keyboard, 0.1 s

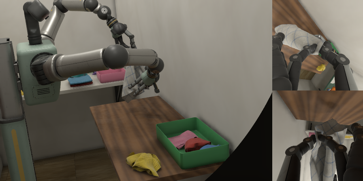R 7 521 1897, -22 62 75, -92 14 -38, 0, tips 0 -9 146, 23 79 145, 0 8 148, -23 87 141. L -54 320 1985, 56 80 -21, 67 -59 -45, 0, tips 0 7 145, 23 -78 145, 0 -7 149, -23 -88 141. Base. Camera 686, -3 27 96, 100 9 0

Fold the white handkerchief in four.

R> d2 r4 s6 e1 l2 L> f1 i1 e3 l1
